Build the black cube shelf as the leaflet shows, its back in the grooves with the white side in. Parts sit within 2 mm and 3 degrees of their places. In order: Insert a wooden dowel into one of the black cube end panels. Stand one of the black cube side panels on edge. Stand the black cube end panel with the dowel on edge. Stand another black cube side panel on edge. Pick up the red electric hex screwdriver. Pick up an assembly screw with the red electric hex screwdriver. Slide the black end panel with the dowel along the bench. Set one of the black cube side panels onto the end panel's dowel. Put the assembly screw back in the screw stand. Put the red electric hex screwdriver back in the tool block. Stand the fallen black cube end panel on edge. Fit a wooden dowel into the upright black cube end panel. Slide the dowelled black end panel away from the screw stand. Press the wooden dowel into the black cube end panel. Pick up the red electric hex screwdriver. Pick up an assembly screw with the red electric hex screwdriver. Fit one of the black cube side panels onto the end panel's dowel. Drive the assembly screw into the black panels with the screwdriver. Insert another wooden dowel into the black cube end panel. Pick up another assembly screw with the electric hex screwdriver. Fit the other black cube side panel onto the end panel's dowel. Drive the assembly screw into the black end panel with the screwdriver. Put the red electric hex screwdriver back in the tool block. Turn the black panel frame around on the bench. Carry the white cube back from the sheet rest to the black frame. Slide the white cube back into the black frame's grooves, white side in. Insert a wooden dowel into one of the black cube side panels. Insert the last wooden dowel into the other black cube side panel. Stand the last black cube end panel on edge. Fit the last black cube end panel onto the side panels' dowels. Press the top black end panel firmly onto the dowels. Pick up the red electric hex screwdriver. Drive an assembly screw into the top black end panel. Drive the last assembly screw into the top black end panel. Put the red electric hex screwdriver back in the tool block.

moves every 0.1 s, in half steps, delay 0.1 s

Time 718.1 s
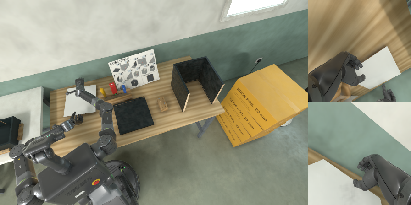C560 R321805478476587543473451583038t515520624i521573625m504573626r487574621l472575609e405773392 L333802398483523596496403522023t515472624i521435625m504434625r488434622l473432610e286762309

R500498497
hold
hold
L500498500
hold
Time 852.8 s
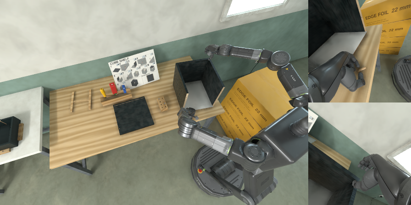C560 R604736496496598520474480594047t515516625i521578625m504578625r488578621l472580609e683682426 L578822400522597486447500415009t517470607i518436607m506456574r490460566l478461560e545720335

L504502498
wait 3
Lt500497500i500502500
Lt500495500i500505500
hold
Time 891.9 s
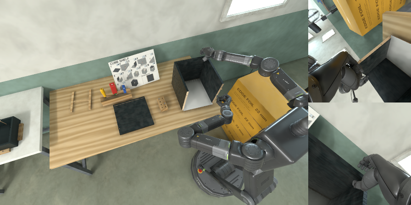C560 R599747505493595531469469590046t515516625i521578625m504578625r488578622l472580609e675694425 L613756412457522588410478462000t521456580i518452625m506457575r490460566l477461560e544732325

R502476494 L459482519490474468500
R502474494 L458480520490474468500
R502476494 L458480520490474468500
R501476493 L460480521490474468500
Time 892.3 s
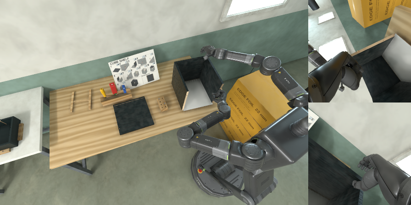C560 R599743505493595531469469590047t515516625i521578625m504578625r488578622l472580609e677692425 L606753416450536579414492449000t521456580i518452625m506457575r490460566l477461560e543731324

R498476493500500503500 L460480521488474470500
R496476492 L457480522487474469500
R496476492499500504500 L458480520490474468500
R496478492499500504500 L457480522490474468500
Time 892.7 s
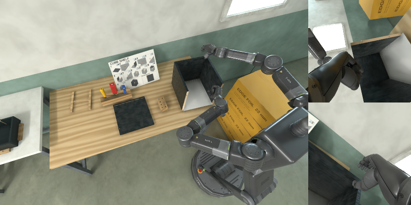C560 R598739503492595531469468590047t515516625i521578625m504578625r488578622l472580609e677690425 L596750420447555564426506433000t521456580i518452625m506457575r490460566l477461560e543729325

R495478491499500504500 L457482522490474468500
R493480489499498504500 L457480522490474468500
R492480488499498507500 L457482522490474468500e497482507
R492482488499500507500 L457480522488474470500
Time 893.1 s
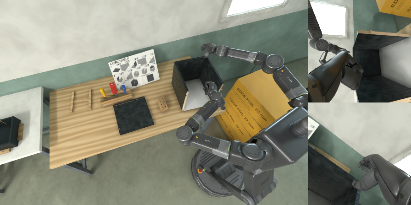C560 R597735502490595530470468590047t515516625i521578625m504578625r488578622l472580609e678688425 L588748424451571550441515421000t521456580i518452625m506457575r490460566l477461560e542727326

R490484487499500507500 L455480520488474470500
R487486487499500507500 L455480520490474468500
R487486487498498509500 L455482520490474468500
R489486488498500509500 L455482520490474468500
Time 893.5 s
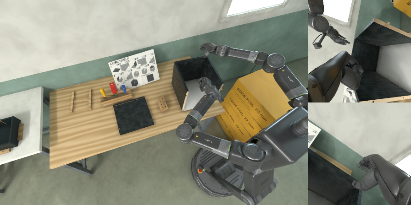C560 R595732500485594529471467590047t515516625i521578625m504578625r488578622l472580609e679687425 L579745428459584537459519411000t521456580i518452625m506457575r490460566l477461560e542724327

R490486487498500509500 L454482522490474468500
R490488487499500507500 L454482522490476468500
R489488488499498507500 L455482520490476468500
R489488488499498507500 L454482519488474470500
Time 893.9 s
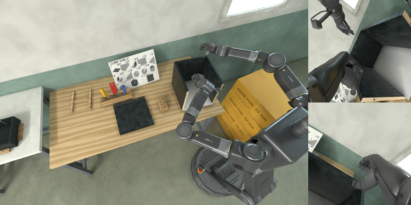C560 R592730498480594528472467590047t515516625i521578625m504578625r488578622l472580609e679686425 L571742432473593524479519404000t521456580i518452625m506457575r490460566l477461560e543722330

R489486488499500507500 L455482520488474470500
R489486488498500509500 L454484522488474470500
R489488488498500509500 L452484521490474468500
R490490487 L454484519490474468500
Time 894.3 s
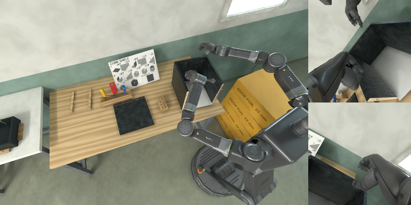C560 R589728496475593528474466590047t515516625i521578625m504578625r488578622l472580609e679686425 L562740436490599513500513401000t521456580i518452625m506457575r490460566l477461560e544719334

R490490487499500507500e495492496 L454484519490474468500
R490488487499498507500 L457484519490474471500
R492490491498498506500 L463488514492480475500
R495490493499500504500 L477490510495486483500
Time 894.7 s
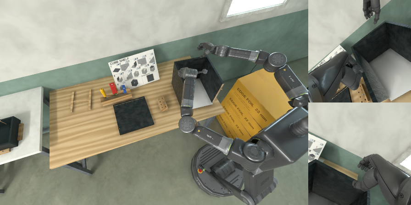C560 R586726494471592527475466590047t515516625i521578625m504578625r488578622l472580609e679684425 L554737439510599506519504402000t521456580i518452625m506457575r490460566l477461560e547716338

L489494504498492493500
R501496496
hold
hold
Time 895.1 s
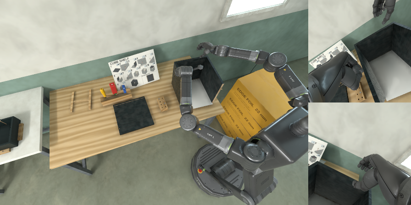C560 R585725494469591526475466591047t515516625i521578625m504578625r488578622l472580609e679684425 L550736441517598504525500403000t521456580i518452625m506457575r490460566l477461560e548714341

hold
Lt500500504i499495501
Lt498504523i497479504
Lt496524541i497459503l501500500
Lt495548537i499453498
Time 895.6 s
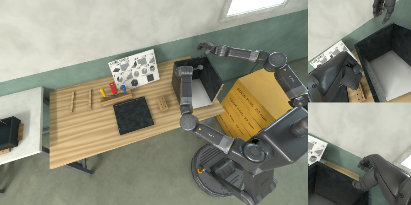C560 R585725494469591526475466591047t515516625i521578625m504578625r488578622l472580609e679684425 L550736441517598505525500403000t521456588i516444626m506457575r490460566l477461560e548714341

Lt496550518i500465495
Lt498532502
Lt499514498
hold
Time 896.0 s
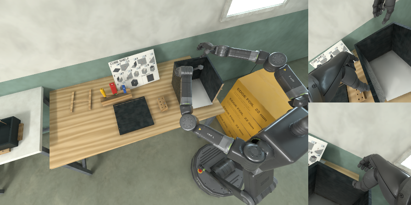C560 R585725494469591526475466591047t515516625i521578625m504578625r488578622l472580609e679684425 L550736441517598505525500403066t515507624i515397624m506457575r490460566l478461560e548714340

hold
hold
B503505502
B510516505
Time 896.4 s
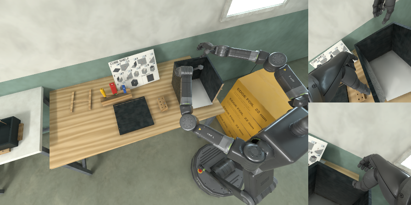C560 R585725494469591526475466591047t515516625i521578625m504578625r488578622l472580609e679684425 L550736441517598505525500403072t515512623i515394624m506457575r490460566l478461560e548714340

L497498497 B519530509
B525541513
B527546515
B526544514
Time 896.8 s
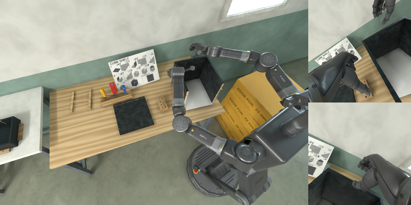C560 R566726491468591525473466590047t515516625i521578625m504578625r488578622l472580609e663685425 L532736438516599505528500404072t515512623i515394624m506457575r490460566l478461560e535714338

B521535511
B513521507
hold
hold
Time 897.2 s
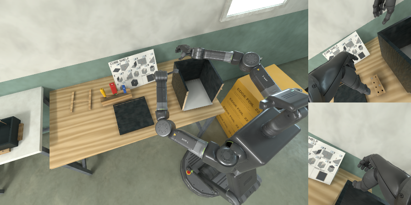C560 R544726488468592525470466589047t515516625i521578625m504578625r488578622l472580609e644684425 L512737433517598506531500405072t515512623i515394624m506457575r490460566l478461560e517714333

hold
hold
hold
hold
